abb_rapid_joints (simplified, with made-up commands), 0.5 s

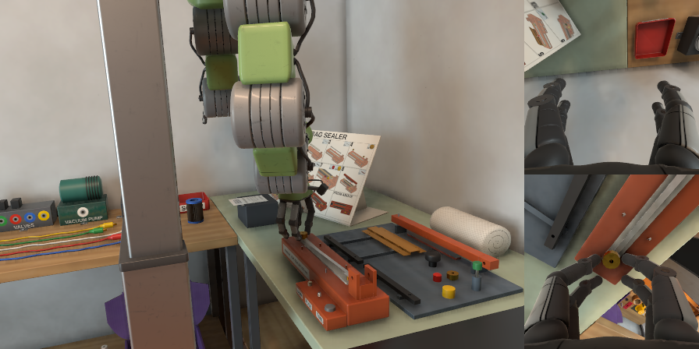R joints -67 -11 50 61 137 124 -17, 243 180 72, 0 0 -100, -75 -66 0, 29, tips 19 -23 147, 18 23 147, -18 23 147, -18 -23 147. L joints 80 22 62 37 129 136 42, 184 770 329, 5 25 -97, -99 12 -2, 126, tips 18 74 147, 18 -74 147, -18 -74 147, -18 74 147. Torso joints 815. Base. Camera -116 -852 472, 25 94 -22, 96 -27 -6
T_ROB_R: MoveAbsJ [-66.5,-10.9,49.7,60.8,137.2,123.6,-17.5], v10, fine, tool0;
T_ROB_R: g_MoveTo 29.1;
T_ROB_R: Set_thumb [18.6,-22.5,146.9];
T_ROB_R: Set_index [18.4,22.6,146.8];
T_ROB_R: Set_middle [-18.4,22.7,146.7];
T_ROB_R: Set_ring [-18.4,-22.7,146.7];
T_ROB_L: MoveAbsJ [79.7,22.4,61.7,37.5,129.3,135.6,42.5], v10, fine, tool0;
T_ROB_L: g_MoveTo 126.1;
T_ROB_L: Set_thumb [18.4,74.0,146.6];
T_ROB_L: Set_index [18.4,-74.1,146.5];
T_ROB_L: Set_middle [-18.4,-74.1,146.5];
T_ROB_L: Set_ring [-18.4,74.1,146.5];
Set_torso [815.5];
Set_base [0.0,0.0,0.0];

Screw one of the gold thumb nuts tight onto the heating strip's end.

T_ROB_R: MoveAbsJ [-66.1,-9.8,48.2,61.7,136.7,124.5,-6.7], v20, fine, tool0;
T_ROB_R: g_MoveTo 5.7;
T_ROB_R: Set_thumb [18.6,-13.8,145.1];
T_ROB_R: Set_index [18.4,12.6,144.5];
T_ROB_R: Set_middle [-18.4,12.8,144.7];
T_ROB_R: Set_ring [-18.4,-12.8,144.8];
Set_base [0.0,0.1,0.0];
